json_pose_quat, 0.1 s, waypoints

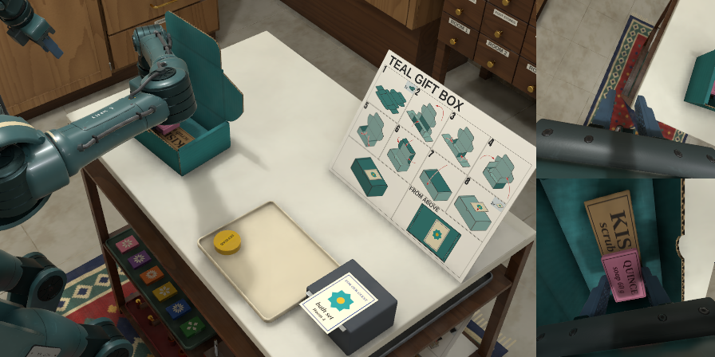R 503 11 43, -1 0 -100, -100 2 1, 47. L 404 268 155, 42 4 -90, 8 -100 0, 30. Base. Camera -211 -1088 1108, 49 52 -70, 72 -70 -1
{"right": {"position": [0.503, 0.011, 0.043], "rotation": [0.003, 0.701, -0.713, -0.002], "gripper": 0.047}, "left": {"position": [0.404, 0.268, 0.155], "rotation": [0.011, -0.975, -0.040, -0.218], "gripper": 0.030}, "base": [0.000, 0.000, 0.000]}

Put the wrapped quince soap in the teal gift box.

{"right": {"position": [0.504, 0.011, 0.035], "rotation": [0.001, 0.701, -0.714, -0.002], "gripper": 0.036}, "left": {"position": [0.405, 0.267, 0.154], "rotation": [0.010, -0.975, -0.039, -0.219]}}
